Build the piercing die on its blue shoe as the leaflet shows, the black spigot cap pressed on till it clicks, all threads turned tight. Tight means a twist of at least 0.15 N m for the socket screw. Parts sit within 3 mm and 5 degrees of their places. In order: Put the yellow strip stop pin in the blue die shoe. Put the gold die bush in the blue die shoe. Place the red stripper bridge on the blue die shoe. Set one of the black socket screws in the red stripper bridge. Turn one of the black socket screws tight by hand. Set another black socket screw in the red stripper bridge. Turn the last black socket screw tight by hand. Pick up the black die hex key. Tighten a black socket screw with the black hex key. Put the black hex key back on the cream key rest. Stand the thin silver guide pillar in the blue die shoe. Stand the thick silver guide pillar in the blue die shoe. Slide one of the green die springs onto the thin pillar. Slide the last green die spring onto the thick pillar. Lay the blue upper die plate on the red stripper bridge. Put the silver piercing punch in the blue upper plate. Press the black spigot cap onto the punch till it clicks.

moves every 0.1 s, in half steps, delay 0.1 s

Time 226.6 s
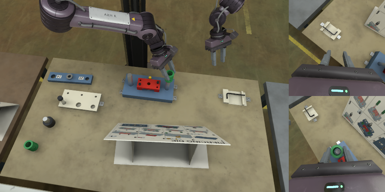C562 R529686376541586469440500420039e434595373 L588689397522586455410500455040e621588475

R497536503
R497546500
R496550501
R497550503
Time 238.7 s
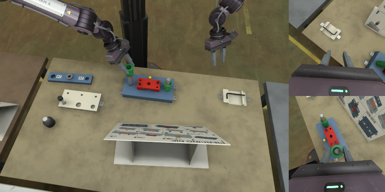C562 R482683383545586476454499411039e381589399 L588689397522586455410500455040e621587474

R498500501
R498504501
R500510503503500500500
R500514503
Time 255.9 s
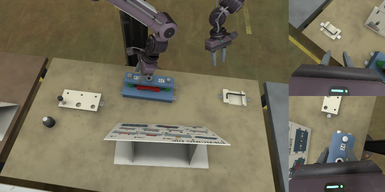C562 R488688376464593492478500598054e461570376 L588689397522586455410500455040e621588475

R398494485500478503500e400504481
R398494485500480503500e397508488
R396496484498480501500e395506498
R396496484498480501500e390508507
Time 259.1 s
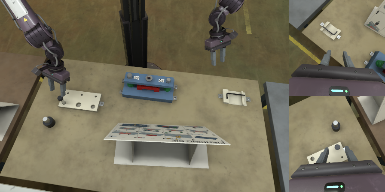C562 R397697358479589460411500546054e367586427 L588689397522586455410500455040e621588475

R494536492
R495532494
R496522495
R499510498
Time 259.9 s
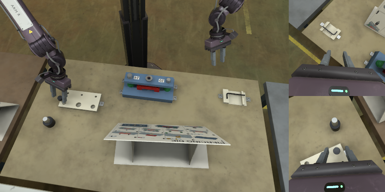C562 R396707356479589460411500546054e370588419 L588689397522586455410500455040e621588475

R501498502500500500460
hold
hold
R500498503500500500460
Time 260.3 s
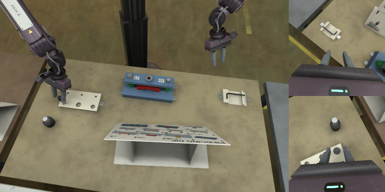C562 R396707356479589460411500546034e370588419 L588689397522586455410500455040e621588475

hold
hold
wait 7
R497498503
hold
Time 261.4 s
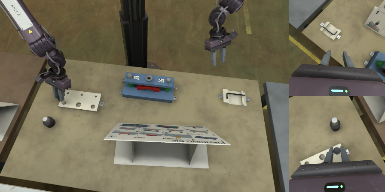C562 R396707356479589460411500546023e370588419 L588689397522586455410500455040e621588475

R500498503
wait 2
R500484503
R500468503
R501458502500498500500
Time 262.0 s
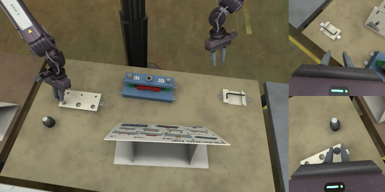C562 R395706356479589460411500546023e369587420 L588689397522586455410500455040e621588475

R504456502498492501500
R521454506498480501500
R540450508500470500500
R567452512500464500500
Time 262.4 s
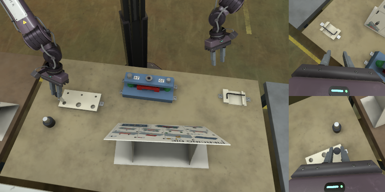C562 R397697356482589459408499539023e367585428 L588689397522586455410500455040e621588475

R590456519500464500500
R601462523500468500500
R604466523500472500500
R607468524500474500500
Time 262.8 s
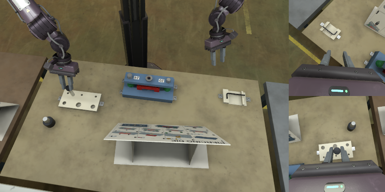C562 R415687360493589456401499513023e366585430 L588689397522586455410500455040e621588474

R607470526500476500500
R606472525500478500500
R607472524500480500500
R607474526502480499500e554508402
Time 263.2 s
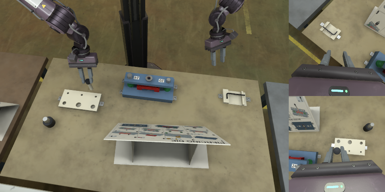C562 R439681364502589455400499494023e370587417 L588689397522586455410500455040e621588474

R606476525502478499500e568500400
R606476525500478500500
R608478528500478500500
R610478527500476500500
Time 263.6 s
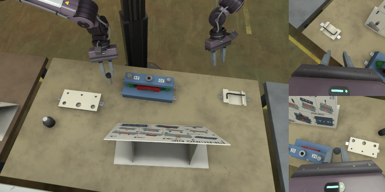C562 R462675370509590457402499478023e385588395 L588689397522586455410500455040e621587475

R607480526500476500500
R607484526499472498500e603496442
R608488528499468498500e598496456
R594496527500466500500
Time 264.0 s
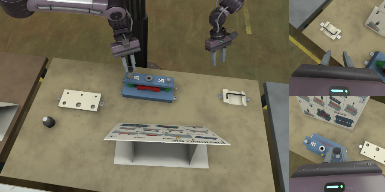C562 R487672375518589459409499460023e408588379 L588689397522586455410500455040e621588475

R577508522500464500500
R548522515502468499500
R519530508500474497500
R503524503499484498500
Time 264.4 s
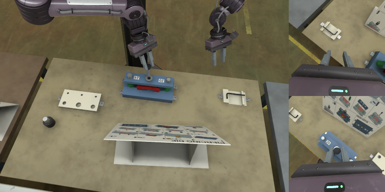C562 R504674379527590465422499438023e420590374 L588689397522586455411500455040e621588475

hold
hold
hold
hold
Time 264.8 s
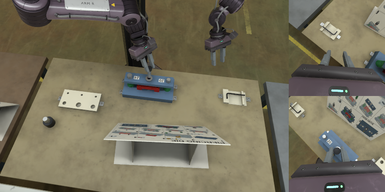C562 R505677379530589467426499432023e418592375 L588689397522586455410500455040e621588475

hold
hold
R494500502
hold
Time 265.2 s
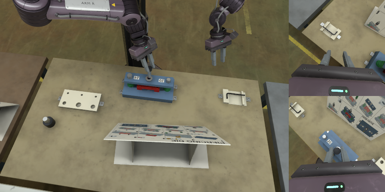C562 R505677379530589467426499432023e418592375 L588689397522586455410500455040e621588475

R496498501
hold
hold
R498502501502500499500
R497508503
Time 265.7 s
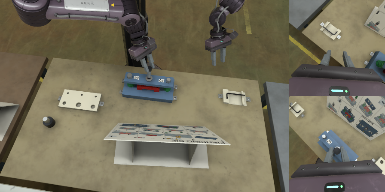C562 R505677379530590467426499432023e417592375 L588689397522586455410500455040e621588475

R497512503
R497516503500500500500
R497524503
R498532501
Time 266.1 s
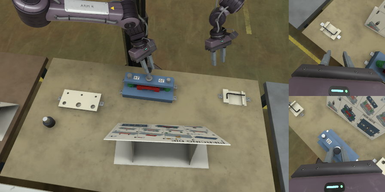C562 R505680379530590467426500432023e417594376 L588689397522586455410500455040e621588475

R498542501
R496546501
R496544501e503516503
R496536501e508508501
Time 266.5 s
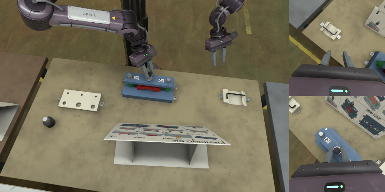C562 R505689379530590468426500432023e417598377 L588689397522586455410500455040e621588475

R496520501e506506501
hold
hold
R497500500500500500527
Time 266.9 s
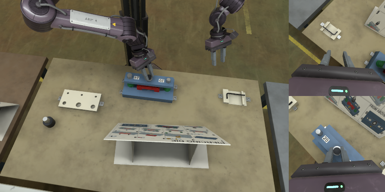C562 R505694379530590467426500432023e417600377 L588689397522586455410500455040e621587475

hold
hold
hold
hold
R498498504
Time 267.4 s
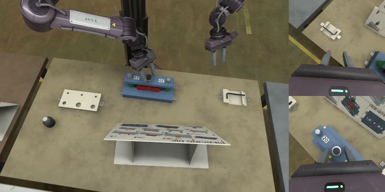C562 R505695379530590467426500432050e418600377 L588689397522586455410500455040e621587475

hold
hold
hold
R491476508500502500500
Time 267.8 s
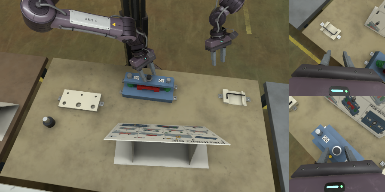C562 R505695379530590467426500432050e418600377 L588689397522586455410500455040e621587475

R480456514500508500500
R464458509500520500500
R446468497499532498505
R425478481499534498500
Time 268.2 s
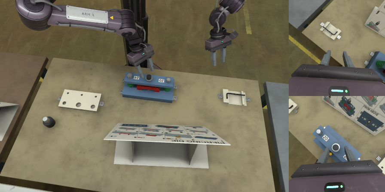C562 R500688381527590465421500438050e415598377 L588689397522586455410500455040e621587475

R406488471498534501500
R397496465498530501500
R396502461500526500500e409476553
R396504461500524500500e413474561
